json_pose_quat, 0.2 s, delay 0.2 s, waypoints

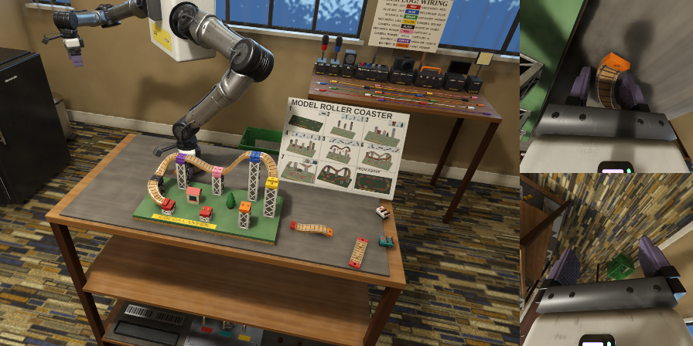R 385 -340 208, 0 0 -100, 0 -100 0, 94. L 210 468 27, 6 0 -100, -32 -95 -1, 48. Base. Camera 604 1459 782, -48 -66 -58, -83 55 6
{"right": {"position": [0.385, -0.340, 0.208], "rotation": [0.000, 1.000, 0.000, 0.000], "gripper": 0.094}, "left": {"position": [0.210, 0.468, 0.027], "rotation": [0.003, -0.986, 0.162, -0.030], "gripper": 0.048}, "base": [0.000, 0.000, 0.000]}

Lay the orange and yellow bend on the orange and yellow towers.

{"right": {"position": [0.386, -0.340, 0.207]}, "left": {"position": [0.211, 0.467, 0.025], "gripper": 0.000}}
